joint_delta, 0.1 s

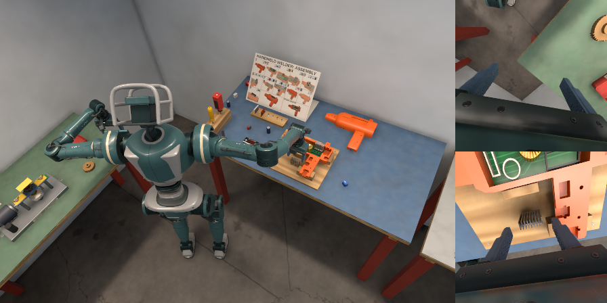R joints 57 125 -87 100 -75 63 3, 147 -638 90, 0 0 -100, -50 -87 0, 70. L joints 132 97 -124 130 -89 98 -146, 299 386 154, 1 0 -100, 1 100 0, 110. Torso joints 425. Base. Camera -830 -514 1471, 59 14 -80, 7 -99 -12

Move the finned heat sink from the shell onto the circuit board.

R500495489500497488502500 L500499500500500500501500
